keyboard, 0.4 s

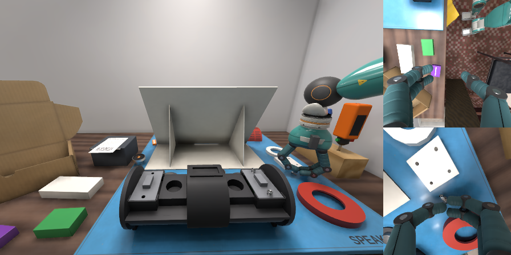R 321 256 328, 0 100 -1, 88 0 -47, 0, tips 0 -9 129, 12 8 130, -12 6 130. L -297 99 112, 0 100 0, 1 0 -100, 53, tips 0 36 146, 12 -35 146, -12 -34 147. Base. Head -9 19. Camera 1084, 0 32 95, 100 0 0

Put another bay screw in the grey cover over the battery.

R> r3
